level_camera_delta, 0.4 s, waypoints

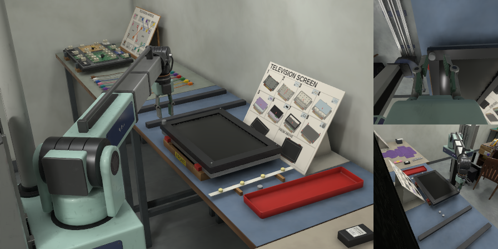R -130 716 1761, 0 100 1, 91 0 43, 36. Base. Camera 1632, -3 40 92, 100 6 0

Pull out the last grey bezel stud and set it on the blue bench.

R492526490500499500500 B500501500
